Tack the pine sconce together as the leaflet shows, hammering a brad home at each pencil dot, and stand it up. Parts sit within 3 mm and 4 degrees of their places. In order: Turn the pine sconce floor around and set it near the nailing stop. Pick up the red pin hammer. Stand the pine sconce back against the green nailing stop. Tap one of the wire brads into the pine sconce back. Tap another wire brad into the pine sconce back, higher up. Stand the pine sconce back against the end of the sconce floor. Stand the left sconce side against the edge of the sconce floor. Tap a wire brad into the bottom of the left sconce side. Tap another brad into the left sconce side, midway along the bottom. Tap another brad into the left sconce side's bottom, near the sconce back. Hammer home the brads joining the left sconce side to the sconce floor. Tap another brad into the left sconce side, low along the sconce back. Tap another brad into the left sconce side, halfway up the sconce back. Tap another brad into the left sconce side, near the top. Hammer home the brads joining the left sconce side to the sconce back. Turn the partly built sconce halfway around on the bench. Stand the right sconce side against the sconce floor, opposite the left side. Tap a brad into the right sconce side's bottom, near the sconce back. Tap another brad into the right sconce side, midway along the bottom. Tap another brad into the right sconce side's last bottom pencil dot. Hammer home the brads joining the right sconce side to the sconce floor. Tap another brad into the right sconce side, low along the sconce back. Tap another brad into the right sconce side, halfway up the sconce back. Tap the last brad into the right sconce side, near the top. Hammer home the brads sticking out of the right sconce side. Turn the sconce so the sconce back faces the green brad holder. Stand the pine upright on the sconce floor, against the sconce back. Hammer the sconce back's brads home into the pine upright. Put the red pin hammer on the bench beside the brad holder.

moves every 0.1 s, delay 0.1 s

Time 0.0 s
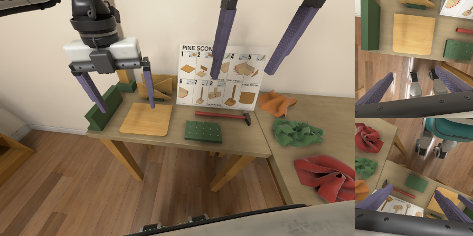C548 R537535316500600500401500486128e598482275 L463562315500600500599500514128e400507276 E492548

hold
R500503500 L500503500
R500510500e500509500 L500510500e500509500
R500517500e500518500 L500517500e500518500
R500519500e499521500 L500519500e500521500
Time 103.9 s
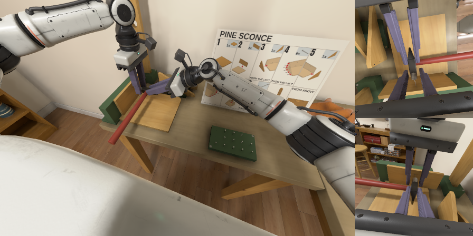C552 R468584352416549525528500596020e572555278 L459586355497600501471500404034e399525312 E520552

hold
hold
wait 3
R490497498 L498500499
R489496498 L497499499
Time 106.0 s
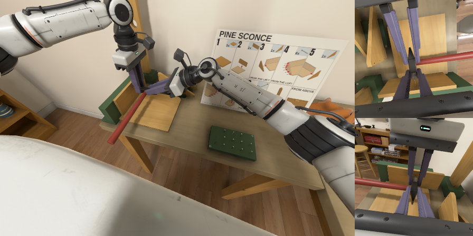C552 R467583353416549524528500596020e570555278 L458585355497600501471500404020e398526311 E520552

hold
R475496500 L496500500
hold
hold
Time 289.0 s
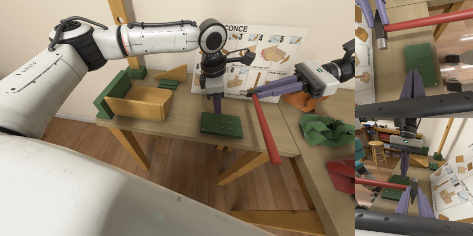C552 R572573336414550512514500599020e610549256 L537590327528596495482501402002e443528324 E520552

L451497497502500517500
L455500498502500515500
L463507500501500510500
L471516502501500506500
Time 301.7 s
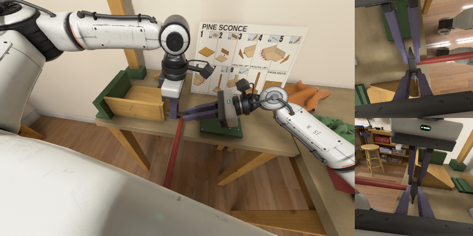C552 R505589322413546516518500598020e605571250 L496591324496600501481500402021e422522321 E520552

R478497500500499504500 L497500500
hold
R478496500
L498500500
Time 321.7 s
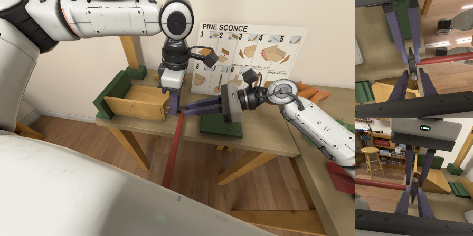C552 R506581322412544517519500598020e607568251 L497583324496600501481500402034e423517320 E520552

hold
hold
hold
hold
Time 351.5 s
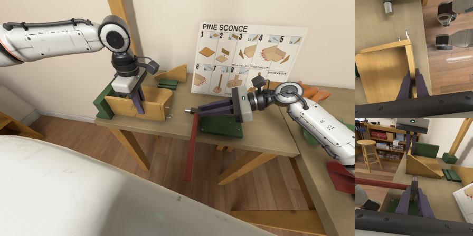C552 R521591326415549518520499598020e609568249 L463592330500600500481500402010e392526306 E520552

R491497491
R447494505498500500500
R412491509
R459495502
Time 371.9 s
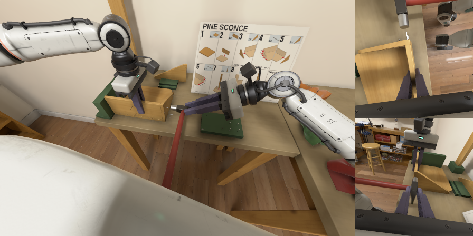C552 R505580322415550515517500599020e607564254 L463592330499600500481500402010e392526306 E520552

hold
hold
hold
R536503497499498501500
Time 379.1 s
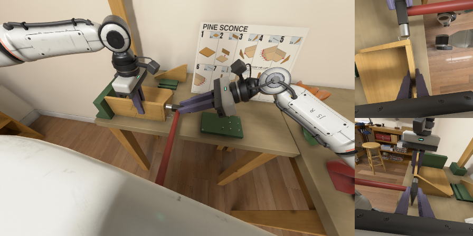C552 R502580323415551514516500599021e605563257 L463592330500600500482500402010e392526306 E520552

hold
hold
hold
R505500499
R537502496500500502500 L499501500
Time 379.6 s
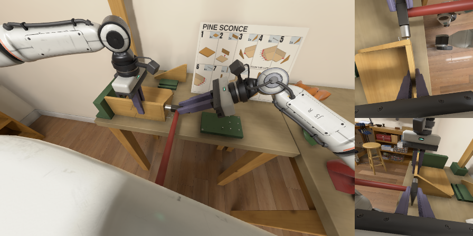C552 R501580323415551513516501599020e604563257 L463592330500600500482500402010e392526306 E520552

R565504493 L498501500
R549503494
R516501498
hold
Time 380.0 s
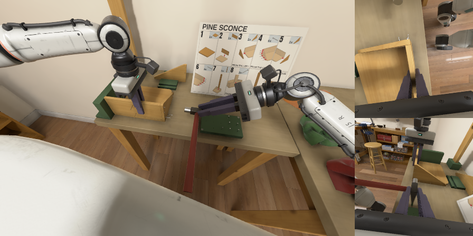C552 R519582321414549514515500599020e612564247 L463592330500600500482500402010e391526306 E520552

R500499500
R491498500
R446494505
R410490509
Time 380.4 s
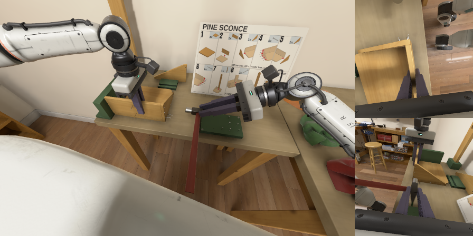C552 R519582321414550514516500599020e612564248 L463592330500600500482500402010e392526306 E520552

R458494503
R500499500499500500500 L500500500
R496502499
hold
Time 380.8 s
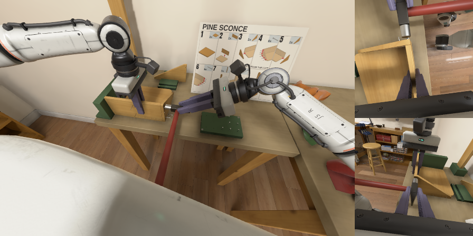C552 R500580323415551513515501599021e603563258 L463592330500600500482500402010e392526306 E520552

hold
hold
R505500499
R537502496500500502500 L499501500
R566504494 L498501500
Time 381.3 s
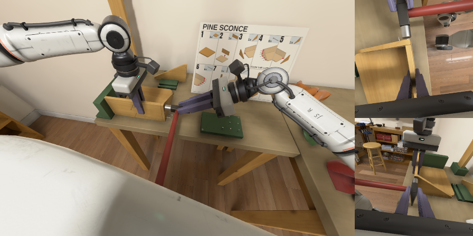C552 R501580323415551513515501599021e604563257 L464592330500600500482500402010e392526306 E520552

R550502495500500502500 L498501500500501499500
R516500498
hold
hold
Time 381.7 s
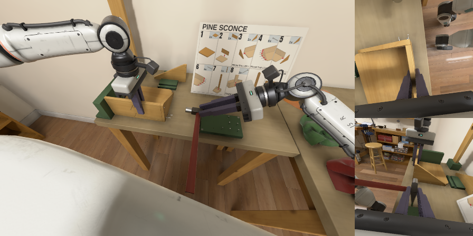C552 R520582321414549513515500599020e612564247 L463592330500600500482500402010e392526306 E520552

R447494506
R406490509
R454494502
R500499500499500500500 L500500500500500500500
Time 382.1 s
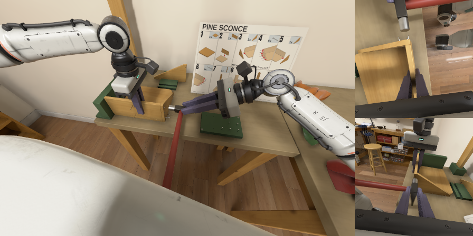C552 R500580323415551513515500599021e603564258 L463592330500600500482500402010e392526306 E520552

R496502499
hold
hold
hold
R505500499
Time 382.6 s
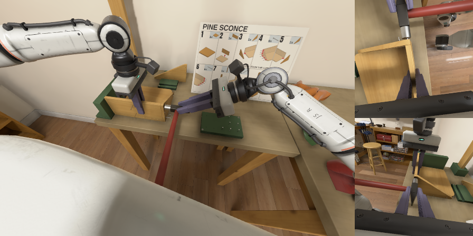C552 R500580323415551513515500599021e603563258 L463592330500600500482500402010e392526306 E520552

R537502496500500501500 L499501500
R565504494500500502500 L498501500
R549503495
R516501498
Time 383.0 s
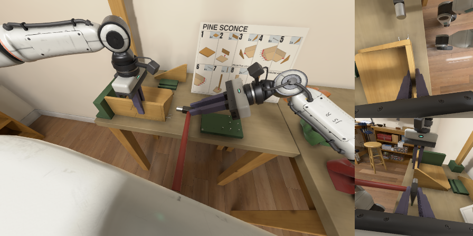C552 R515581322414550513515500599020e610564250 L463592330500600500482500402010e392526306 E520552

hold
hold
R447494505
R407490509499501501500
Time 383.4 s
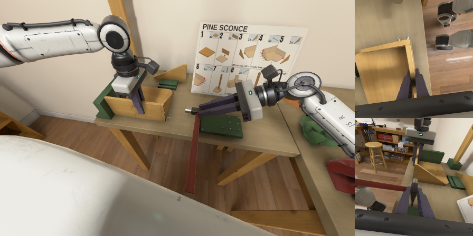C552 R519582321414550513515500599020e611564248 L463592330500600500482500402010e392526306 E520552

R456494503
R500499500499500500500 L500500500500500500500
R496502499
hold
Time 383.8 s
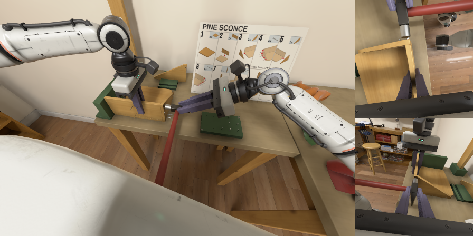C552 R500580323415551513515500599021e603564258 L463592330500600500482500402010e391526306 E520552

hold
hold
R505500499
R537502496500500501500 L499500500
R566504493500500502500 L498501500500501500500
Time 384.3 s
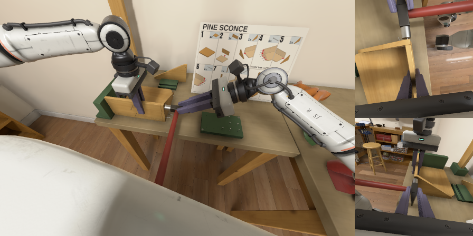C552 R501580323415551513515500599020e604564257 L464592330500600500482500402010e392526306 E520552

R550503494
R517501498
hold
hold
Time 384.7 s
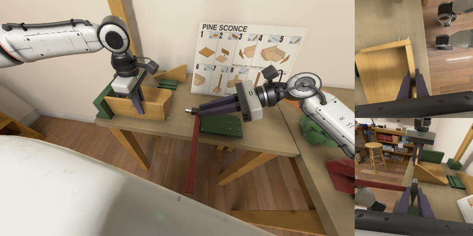C552 R519582321414550513515500599020e612565247 L463592330500600500482500402010e392526306 E520552

R447494505
R406489509499501501500
R454494503
R528499496
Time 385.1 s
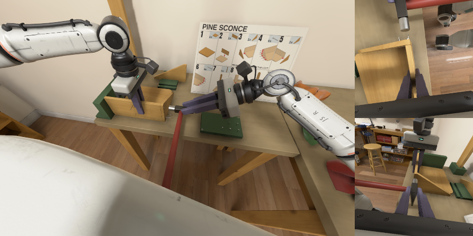C552 R500580323415551514516501599021e603564257 L463592330500600500482500402010e392526306 E520552

R551508495500500502500
R552505495
R530503497
R510500499
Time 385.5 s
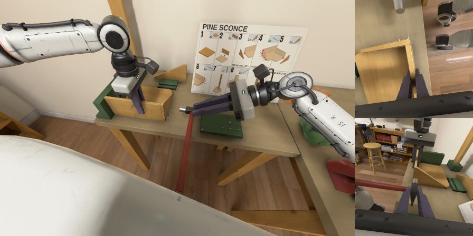C552 R516581322414549514516500599021e611565248 L463592330500600500482500402010e392526306 E520552

hold
hold
R478498502499500500500
R457496504499500499500
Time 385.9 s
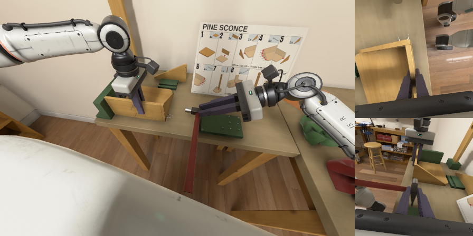C552 R519581321414550514516500599020e612565247 L463592330500600500482500402010e392526306 E520552

R455496504
R466497503
R477498502
R484498501
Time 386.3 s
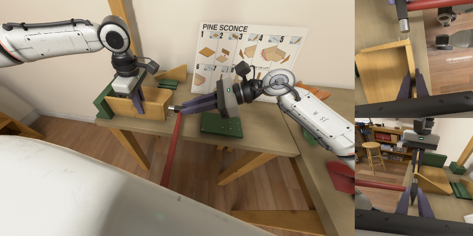C552 R502580323415551514516500599020e604564256 L463592330500600500482500402010e392526306 E520552

R487498501499500502500
R483498501500500504500
R478498501501500505500
R473497501501500505500
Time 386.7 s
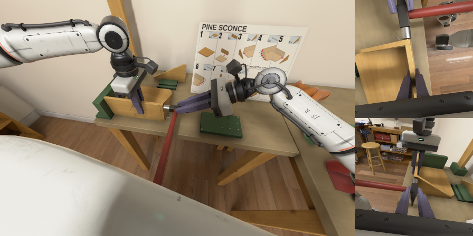C552 R499580323415551514516500599020e602564258 L463592330500600500482500402010e391526306 E520552

R472497500 L498501500
R472497500500499506500
R472497500500499506500
hold
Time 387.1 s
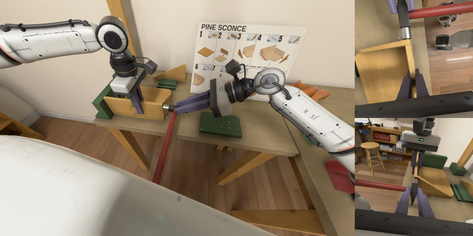C552 R498580324415551514517500599020e601564258 L462592330500600500482500402010e390527306 E520552

hold
hold
hold
R472498500 L498501500
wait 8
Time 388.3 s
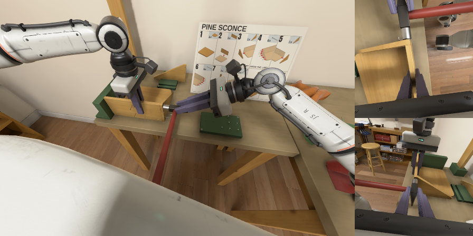C552 R498580324415551514516500599020e601564258 L462592330500600500482500402010e390527306 E520552

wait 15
R475498500
R486498500500500502500
R501499499500500500500
R521501497
R538502496499500503500 L497501500
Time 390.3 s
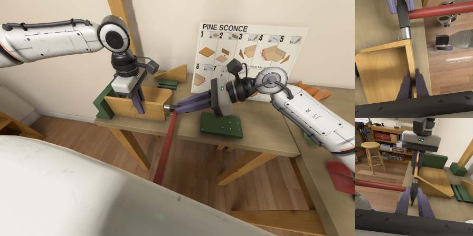C552 R500580323415551514516500599020e603564258 L464592330500600500482500402010e392526306 E520552

R530501496 L497501500
R511500498 L498501500
R501499500
L498501500
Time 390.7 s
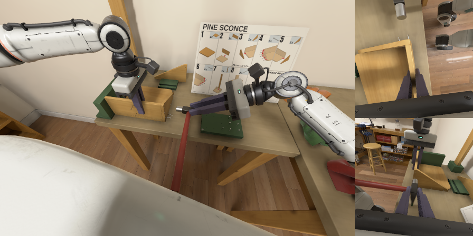C552 R511581322414549514516500599020e608565251 L464592330500600500482500402010e392526306 E520552

R498499500 L497501500
hold
R505500501
R515502503
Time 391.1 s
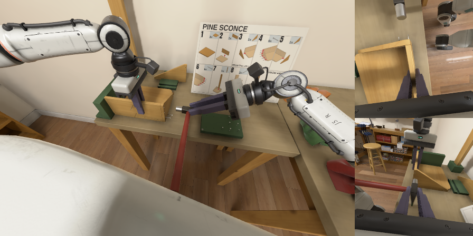C552 R511580322414550514516500599020e608565251 L463592330500600500482500402010e392526306 E520552

R518505512
R513510528
R508514538
R507515541
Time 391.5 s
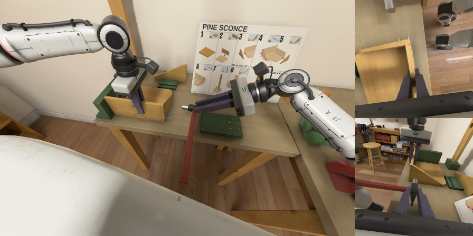C552 R517583329414549513516500599020e607565253 L463592330500600500481500402010e392526306 E520552

R507514541
R507514540
R506511531
R503504515
